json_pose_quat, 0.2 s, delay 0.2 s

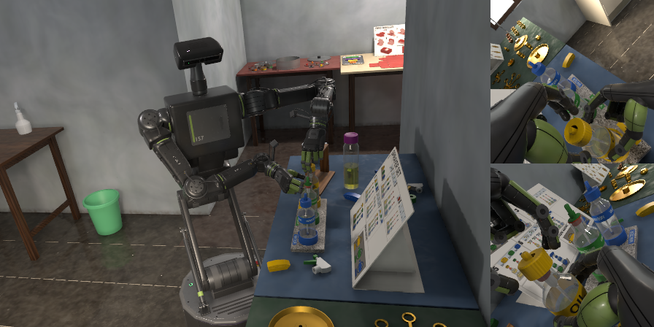R 380 294 911, 42 84 -34, 90 -45 1, 47, tips 15 14 124, 24 76 126, 6 76 125, -10 43 56, -22 42 51. L 383 301 988, -1 1 -100, -70 71 1, 51, tips 15 -14 124, 24 -80 126, 6 -79 125, -10 -40 66, -21 -39 60. Base. Camera 1625 -309 1642, -88 25 -41, 33 94 -11
{"right": {"position": [0.380, 0.294, 0.911], "rotation": [0.298, -0.695, -0.434, -0.490], "gripper": 0.047, "thumb": [0.015, 0.014, 0.124], "index": [0.024, 0.076, 0.126], "middle": [0.006, 0.076, 0.125], "ring": [-0.010, 0.043, 0.056], "little": [-0.022, 0.042, 0.051]}, "left": {"position": [0.383, 0.301, 0.988], "rotation": [0.002, 0.380, -0.925, -0.004], "gripper": 0.051, "thumb": [0.015, -0.014, 0.124], "index": [0.024, -0.080, 0.126], "middle": [0.006, -0.079, 0.125], "ring": [-0.010, -0.040, 0.066], "little": [-0.021, -0.039, 0.060]}, "base": [0.000, 0.000, 0.000]}

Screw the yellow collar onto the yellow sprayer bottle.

{"right": {"rotation": [0.299, -0.695, -0.434, -0.490], "gripper": 0.032, "thumb": [0.017, 0.038, 0.120], "index": [0.022, 0.064, 0.124], "middle": [0.006, 0.064, 0.122], "ring": [-0.011, 0.043, 0.056], "little": [-0.021, 0.041, 0.051]}, "left": {"position": [0.383, 0.300, 0.988], "rotation": [0.000, 0.619, -0.785, -0.004], "index": [0.024, -0.079, 0.126], "ring": [-0.010, -0.041, 0.066]}}
